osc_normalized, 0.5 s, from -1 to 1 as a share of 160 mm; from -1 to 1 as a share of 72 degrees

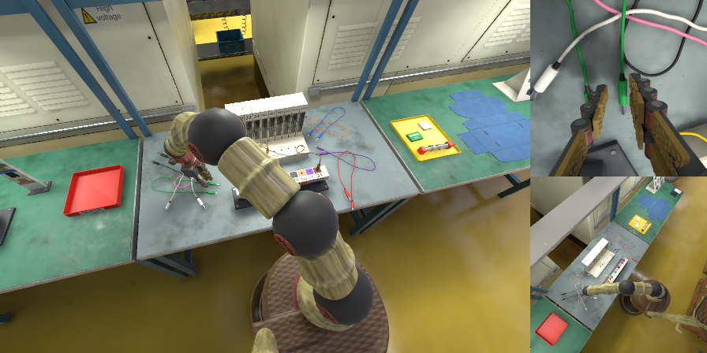R 598 326 47, 2 -15 -99, 94 -34 7, 27. Base. Camera 45 181 924, 50 -12 -86, -23 -97 0

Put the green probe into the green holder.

[-0.004, -0.022, -0.148, -0.003, -0.004, 0.001, 0.67, 0.000, 0.000, 0.000]
